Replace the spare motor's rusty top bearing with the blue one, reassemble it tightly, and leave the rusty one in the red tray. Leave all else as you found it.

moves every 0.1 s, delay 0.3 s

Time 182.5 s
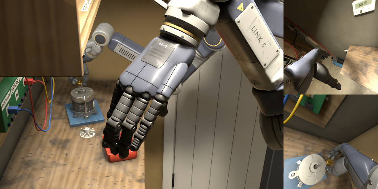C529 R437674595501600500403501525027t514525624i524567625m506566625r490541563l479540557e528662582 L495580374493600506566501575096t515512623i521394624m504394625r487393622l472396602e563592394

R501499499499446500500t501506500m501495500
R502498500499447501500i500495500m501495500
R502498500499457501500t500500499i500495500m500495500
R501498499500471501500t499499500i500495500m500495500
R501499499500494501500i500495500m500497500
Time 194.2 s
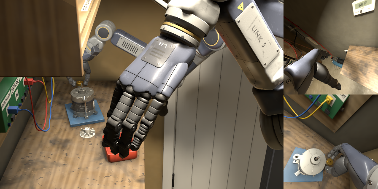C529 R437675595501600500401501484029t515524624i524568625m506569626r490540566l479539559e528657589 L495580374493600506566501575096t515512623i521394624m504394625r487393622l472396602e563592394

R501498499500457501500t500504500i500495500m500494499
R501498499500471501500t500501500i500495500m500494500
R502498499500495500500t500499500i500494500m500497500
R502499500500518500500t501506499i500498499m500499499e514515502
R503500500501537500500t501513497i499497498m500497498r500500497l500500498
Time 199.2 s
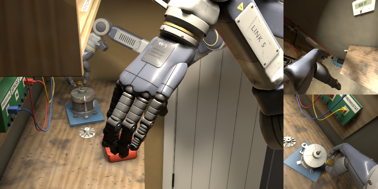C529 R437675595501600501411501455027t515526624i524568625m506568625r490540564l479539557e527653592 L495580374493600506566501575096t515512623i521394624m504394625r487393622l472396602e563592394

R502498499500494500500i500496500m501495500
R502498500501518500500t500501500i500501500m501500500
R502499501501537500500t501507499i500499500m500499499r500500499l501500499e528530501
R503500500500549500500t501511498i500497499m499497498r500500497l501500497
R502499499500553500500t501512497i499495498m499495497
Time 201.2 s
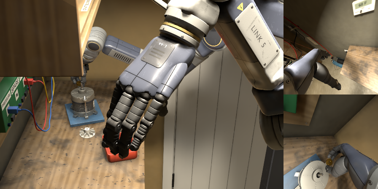C529 R437674595499600500437500577026t514525624i524566625m507566625r490540562l479539556e524660580 L495580374493600505566501575096t515512623i521394624m504394625r487393622l472396602e563592394

R502499501499460500500r500500502l500500502
R502500500499450500500
R502500500499447500500
R501499500500446500500
R501498500499445501500e491477520
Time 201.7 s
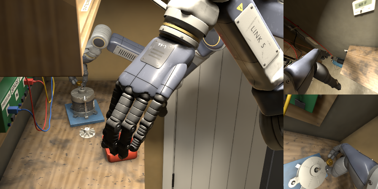C529 R437675595501600500412501548029t515525624i524568625m507568625r490540565l478539559e528661584 L495581374493600506566501575096t515512623i521394624m504394625r487393622l472396602e563592394

R501499500499445501500t500504500i500497500m500495500
R501499501499446500500
R501498500499449500500i500497501m500495500
R502498499499459501500t500503501i500497501m500495500
R502498498500475501500t500503500i500496500m500495500
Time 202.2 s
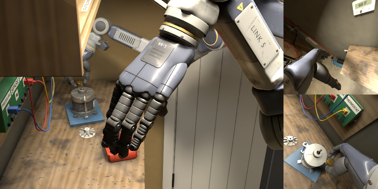C529 R437675595501600500418501443025t515526624i524567625m507566625r490540566l478539559e524648595 L495580374493600505566501575096t515512623i521394624m504394625r487393622l472396602e563592394

R502498499500499500500t500499500i500494500m500497500
R502499500500522500500i500494500m500500499
R502500500501540500500i500497500e530533500
R502500500501550500500t500508499i499499499m499496499
R502499500500554501500t501513497i499496498m499493498r500501498l501500498
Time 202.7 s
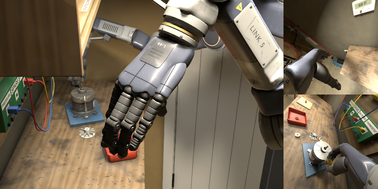C529 R437675595501600500448500415019t515527625i524561626m507561626r490540566l478539559e519643595 L495581374493600506566501575096t515512623i521394624m504394625r487393622l472396602e563592394

R501499501500555501500t501517496i498494497m499490497r500500497
R500499500500555500500t501514496i499493497l501500497
R500499500500555500500m500490496r500500497e499512485
R501499501500554500500i499494498r500500497l501500498
R502498501501551500500t500509497i499497499m500493497r500500499l500500499
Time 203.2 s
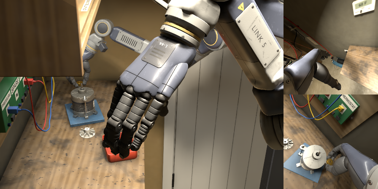C529 R437675595500600500402500482016t515530624i524560625m506562626r490540564l479539558e530657591 L495580374493600506566501575096t515512623i521394624m504394625r487393622l472396602e563592394

R502498501501541500500t500502500i500499500m499498500r500500501l500500501
R502498500501525500500t500499500i500501500m499501500r500500502
R502498500500501500500t500498500i500502500m500502500
R502499500500479500500t500497500i500504500m500503500e510500508
R502500501500461500500t500495500i500506500m500506499
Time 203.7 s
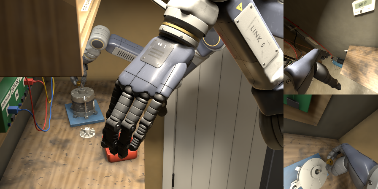C529 R437675595500600500427500568017t515529624i524560625m506562626r491540561l479539556e526661583 L495581374493600505566501575096t515512623i521394624m504394625r487393622l472396602e563592394

R502500500499450500500i500506500r500500502l500500501
R501499500499445500500t500499500m500503499l500500502
R500499500500445500500
R500499500500445500500r499500502
R501499500499445501500t500506500i500496500m500495500l500500501
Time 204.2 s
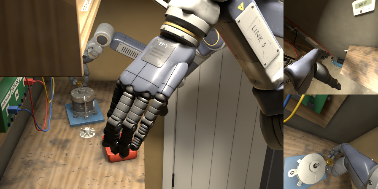C529 R437675595501600500402501521029t515524624i524567625m506569625r491540564l479539557e531659588 L495580374493600506566501575096t515512623i521394624m504394625r487393622l472396602e563592394

R501498500498445501500
R501498499499449500500t500505500m500495500r500501500
R502498497500459500500t500502500i500496500m500495500
R502498498500475501500t500499500i500496500m500495500
R502498499500499501500i500496500m500495500e499498502
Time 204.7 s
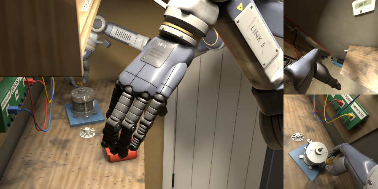C529 R437675595501600500431501428021t515529625i524565625m506565625r490540566l479539560e520644595 L495580375493600505566501575096t515512623i521394624m504394625r487393622l472396602e563592394

R501499500500522500500i500496500m500500499e518517504
R502500501500540500500i500496500
R502499500500550500500t500505499i499500500m500498499
R502499500500554500500t501510498i499497499m500494499r500500499l500500499
R501499500500555500500t501515496i498495498m500491498r500500497l501500497
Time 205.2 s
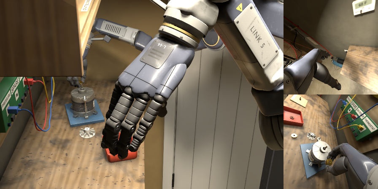C529 R437675595501600500436501423019t515527625i524561625m506561625r490540566l479539560e523646596 L495581374493600506566501575096t515512623i521394624m504394625r487393622l472396602e563592394

R501499500501555501500t502515496i499492498m500491497
R501499499501555501500i499493497m500491496r500500497e501513485
R501499499500554500500r500500497l501500498
R501499500500551500500t501509498i499496499m500494498r500500498
R501498499500541500500t500502499i500499500m500499499r500500501l500500501
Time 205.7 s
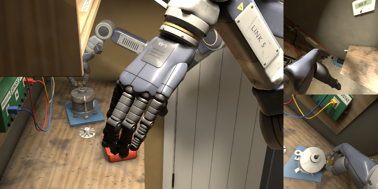C529 R437675595500600500400500503016t515530624i524561625m506561626r490540563l479539557e532658590 L495580374493600505566501575096t515512623i521394624m504394625r487393622l472396602e563592394

R501498499500525500500t500499500i500501501m500501500
R501499499500501499500t500498500i500503500m500502500
R501499500500478499500t501497500i500504500m500503500
R502500500500460499500t501495500i500507500m500507500e516500514
R502500500500450500500m499507499r500500502l500500501
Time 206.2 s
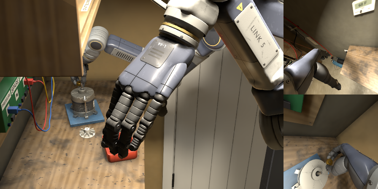C529 R437675595499600499432500573018t514528624i524561626m507562626r490540563l479539557e525660583 L495581374493600505566501575096t515512623i521394624m504394625r487393622l472396602e563592394

R502499500500447500500t500499500m499504500l500500502
R501499500499446500500m500501500r500500502
R500499500499445500500m500499500
R501499500499445500500t500506500i499493500m500494500r500500501
R501499500499445500500
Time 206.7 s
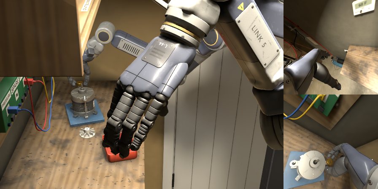C529 R437675595501600500401501511031t515523624i524568626m506570625r490540565l479539558e532659589 L495580374493600506566501575096t515512623i521394624m504394625r487393622l472396602e563592394

R502498499499449501500t500505500m500494500
R503498497499459500500t500505500i501493500m500494500
R505499496499474499500t500500499i501498500m500494500
R504499498500498500500t500500499i500499499m500494499e500497502
R502499500501522500500t501504499i500495499m500499499
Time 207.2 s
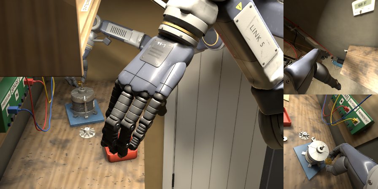C529 R436675596500600500437500423020t515529625i522564626m506564626r490540566l479539559e520643596 L495580375493600505566501575096t515512623i521394624m504394625r487393622l472396602e563592394

R502500501501540500500t502512498i499493498m500498498r500500499
R502500501500551500500t502516497i499491498m500495498r500500497l500500497
R502500500500555501500t502517496i498491497m500492497l501500497
R501499499500555501500t503516496i498490497r500500497
R501499499500554500500m499491496r500500497l501501498e510519486
